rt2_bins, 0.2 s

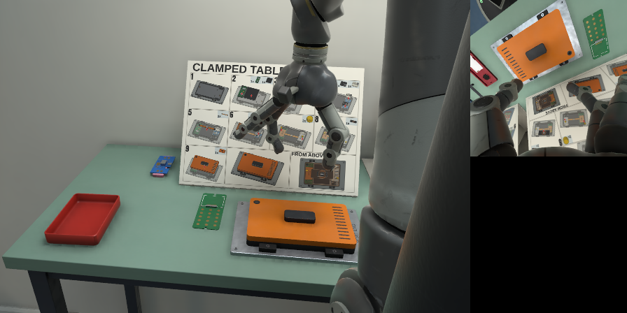R 494 -149 152, 0 0 -100, 84 54 0, 85, tips 0 -63 176, 30 125 157, 0 46 176, -30 122 159. Base. Camera -76 219 476, 82 -33 -46, -37 -93 2

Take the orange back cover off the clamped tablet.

0 122 130 120 128 128 91 146 128 133 128 128 128 128 128 121 120 128 128 128 128 128 128
